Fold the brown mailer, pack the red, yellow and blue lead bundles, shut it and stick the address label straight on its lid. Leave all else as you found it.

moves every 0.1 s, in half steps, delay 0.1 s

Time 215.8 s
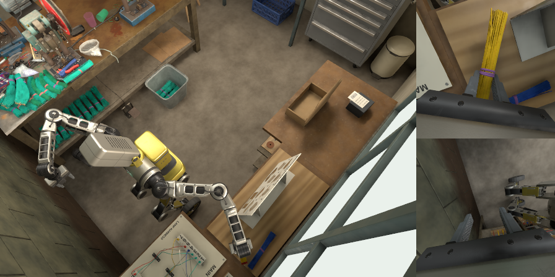C565 R280873359500600500570500571060e274819431 L515908280498597523598498517027e491845335

L546496487503574490500
L548494487505574491500
L548494487510572489500
L548494487512572488500
L538496489512556490500
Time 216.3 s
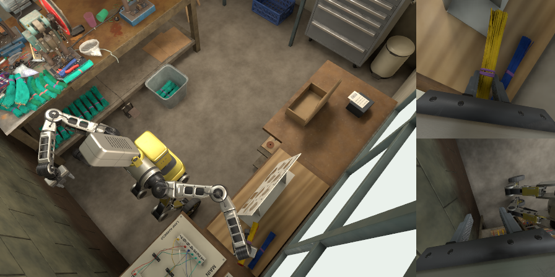C565 R280873359500600500570500571060e274819431 L528908276523595521587490451027e491843332

L519496495507528495500
hold
hold
hold
L526512490500498500500e499518480
L553524482500496500500e497532455
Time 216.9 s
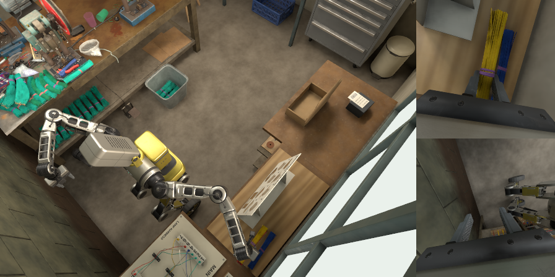C565 R280873359500600500570500571060e274819431 L532907275530593520575490435027e490842331

L566530475500496500500e491538438
L562528477500496500500
L539522486
L515518494498500498525
L504510501
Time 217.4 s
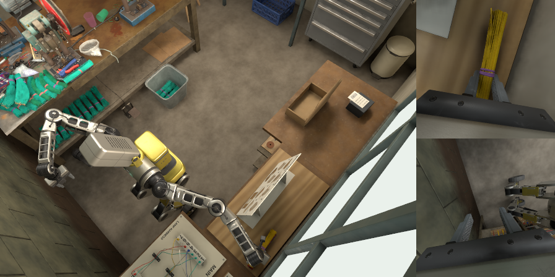C565 R281873359500600500570500571060e274819431 L546914270528594521577491437027e488851316

hold
hold
L500502500
L500514500
L500526500500500500492
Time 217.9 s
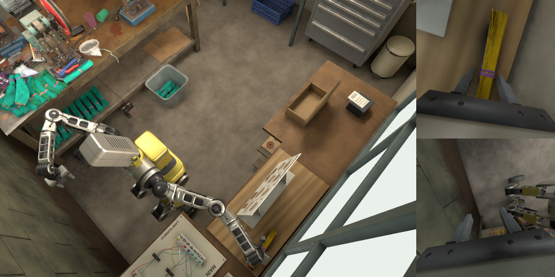C565 R280873359500600500570500571060e274819431 L546916271529594520577489437052e488851317

L498522498
L498512500500500500460
L500504500500500500460
L500504502502500500490
L500504500502500500490
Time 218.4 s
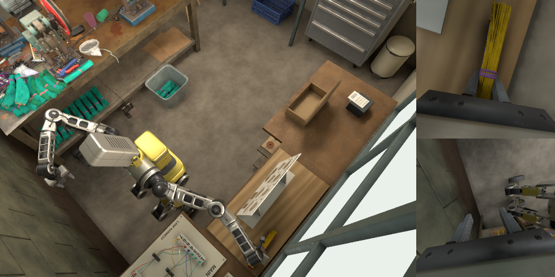C565 R280873359500600500570500571060e274819431 L546920270529593520577489437027e488853316

L500500500500500500490
L494486497
L487466494
L471432494502498502500
L458412498504498503500
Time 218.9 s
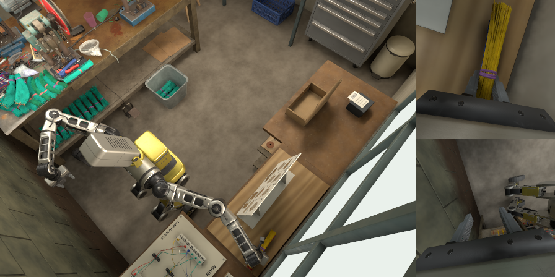C565 R281873359500600500570500571060e274819431 L544915269529594520577490437027e488851317

L468434499e503472519
L488472500e503496507
L498496500e500500502
hold
hold
